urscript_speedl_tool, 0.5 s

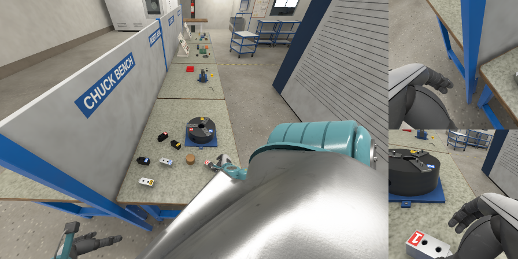R 124 667 361, -38 89 26, 56 0 83, 54, tips 15 12 124, 21 81 126, 4 81 125. L -276 515 30, 41 84 36, 91 -42 -6, 96, tips 15 12 123, 21 -106 124, 4 -106 125. Base. Head -45 47. Camera 743, 0 73 69, 100 0 0

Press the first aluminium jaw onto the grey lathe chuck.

speedl(in_tool([0.001, 0.001, 0.049, -0.01, 0.00, 0.02]), a=5) # right
rq_move(125) # right
set_thumb([0.000, 0.006, 0.000]) # right
set_index([0.000, -0.005, 0.000]) # right
set_middle([0.000, -0.003, 0.001]) # right
speedl(in_tool([0.000, 0.000, 0.000, 0.00, 0.00, 0.00]), a=5) # left
rq_move(0) # left
set_thumb([0.000, 0.000, 0.000]) # left
set_index([0.000, 0.000, 0.000]) # left
set_middle([0.000, 0.000, 0.000]) # left
set_base([0.000, 0.000, 0.000])
set_head([0.00, 0.00])
